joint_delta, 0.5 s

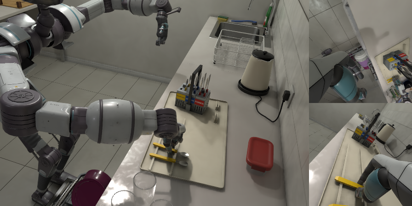R joints 124 45 -99 75 126 -58 -57, 856 -214 922, 1 4 -100, 26 97 4, 0, tips 22 43 153, 25 71 155, 9 56 79. L joints 87 93 -48 105 143 -77 109, 588 413 1139, 16 -99 0, -1 0 100, 29, tips 22 -34 153, 30 -82 155, 6 -83 154. Torso joints 378. Base. Camera 1009 -1040 1699, -23 80 -56, 94 32 7

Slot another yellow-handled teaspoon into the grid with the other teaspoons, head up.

R540491496537493495563499t501507498i501492497m500500500 L501500501499501498501501t500500500i500501500m500500500 T498 B500500500
